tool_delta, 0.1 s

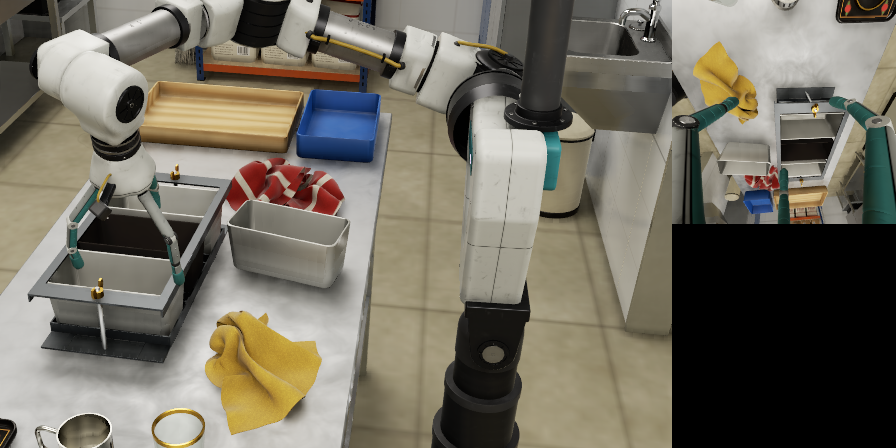R -262 689 1068, -1 95 32, -78 -21 59, 154, tips 0 -83 200, 72 42 200, -72 42 200. Base. Camera 926, 2 51 86, 100 -3 0

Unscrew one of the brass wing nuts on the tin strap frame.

R505514514506504551480t500511500i490495500m510495500 B500500500
